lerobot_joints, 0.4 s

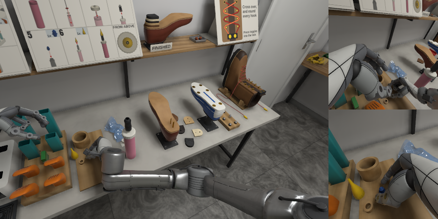R joints 47 1 -56 82 -7 -71 120, 700 182 30, 34 62 -71, 87 -49 -1, 14, tips 15 29 135, 16 72 136, 7 47 81, -11 44 72. L joints 86 80 -81 88 146 -48 4, 678 296 261, -24 -67 -70, -94 34 0, 38, tips 14 -24 134, 26 -78 135, 7 -78 135, -11 -44 71. Torso joints 626. Base. Camera 176 118 713, 64 -37 -67, -44 -89 7
{"right_j1.pos": 46.7, "right_j2.pos": 1.3, "right_j3.pos": -55.8, "right_j4.pos": 81.5, "right_j5.pos": -6.8, "right_j6.pos": -71.0, "right_j7.pos": 119.8, "right_grip.pos": 14, "right_thumb_x.pos": 15.0, "right_thumb_y.pos": 28.9, "right_thumb_z.pos": 134.6, "right_index_x.pos": 16.2, "right_index_y.pos": 72.1, "right_index_z.pos": 135.7, "right_middle_x.pos": 6.6, "right_middle_y.pos": 46.9, "right_middle_z.pos": 80.7, "right_ring_x.pos": -10.8, "right_ring_y.pos": 43.6, "right_ring_z.pos": 71.6, "left_j1.pos": 86.2, "left_j2.pos": 80.1, "left_j3.pos": -80.7, "left_j4.pos": 88.2, "left_j5.pos": 146.1, "left_j6.pos": -47.9, "left_j7.pos": 4.1, "left_grip.pos": 37, "left_thumb_x.pos": 14.1, "left_thumb_y.pos": -23.5, "left_thumb_z.pos": 133.9, "left_index_x.pos": 26.2, "left_index_y.pos": -77.8, "left_index_z.pos": 135.3, "left_middle_x.pos": 7.1, "left_middle_y.pos": -77.9, "left_middle_z.pos": 134.7, "left_ring_x.pos": -10.7, "left_ring_y.pos": -43.5, "left_ring_z.pos": 71.3, "t1.pos": 626.1, "forward.pos": 0.0, "left.pos": 0.0, "turn_left.pos": 0.0}

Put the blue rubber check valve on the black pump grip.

{"right_j1.pos": 46.7, "right_j2.pos": 1.2, "right_j3.pos": -55.8, "right_j4.pos": 81.5, "right_j5.pos": -6.9, "right_j6.pos": -70.9, "right_j7.pos": 119.9, "right_grip.pos": 4, "right_thumb_x.pos": 16.1, "right_thumb_y.pos": 36.1, "right_thumb_z.pos": 134.6, "right_index_x.pos": 17.3, "right_index_y.pos": 64.2, "right_index_z.pos": 135.8, "right_middle_x.pos": 6.5, "right_middle_y.pos": 46.8, "right_middle_z.pos": 80.7, "right_ring_x.pos": -11.3, "right_ring_y.pos": 43.5, "right_ring_z.pos": 71.1, "left_j1.pos": 86.2, "left_j2.pos": 80.1, "left_j3.pos": -80.7, "left_j4.pos": 88.2, "left_j5.pos": 146.1, "left_j6.pos": -47.9, "left_j7.pos": 4.1, "left_grip.pos": 37, "left_thumb_x.pos": 14.2, "left_thumb_y.pos": -23.3, "left_thumb_z.pos": 133.9, "left_index_x.pos": 26.2, "left_index_y.pos": -77.8, "left_index_z.pos": 135.3, "left_middle_x.pos": 7.1, "left_middle_y.pos": -77.9, "left_middle_z.pos": 134.6, "left_ring_x.pos": -10.7, "left_ring_y.pos": -43.5, "left_ring_z.pos": 70.5, "t1.pos": 626.0, "forward.pos": -0.1, "left.pos": 0.1, "turn_left.pos": 0.0}
